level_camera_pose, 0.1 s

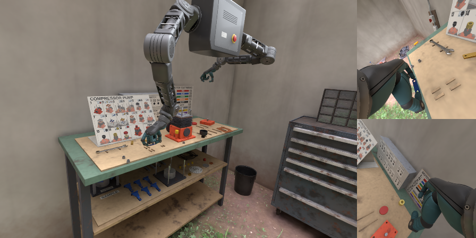R 252 42 1570, -1 100 0, -94 0 35, 25, tips 16 19 106, 16 75 107, 6 43 74, -10 40 66. L -118 366 862, 0 100 0, 75 0 66, 26, tips 16 -19 106, 16 -75 107, 6 -45 65, -10 -42 57. Base. Camera 425, 2 24 97, 100 -6 0
R563511643499600500406500535025t500500500i500500500m500500500r500500500 L471592465500600500575500566026t500500500i500500500m500500500r500500500 B500500500

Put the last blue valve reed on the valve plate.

L473588469500600500580500560010t500497499i500504499
